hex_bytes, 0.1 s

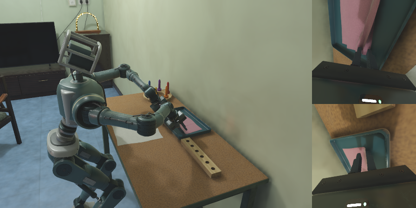R 178 788 1282, 53 82 23, -75 57 -32, 16. L 78 787 1494, 52 82 22, -75 57 -33, 16. Base. Camera 1613, 0 43 90, 100 -1 0

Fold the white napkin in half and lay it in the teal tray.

7FD8287E2800800800DB58008267DC800800800D9B800800800
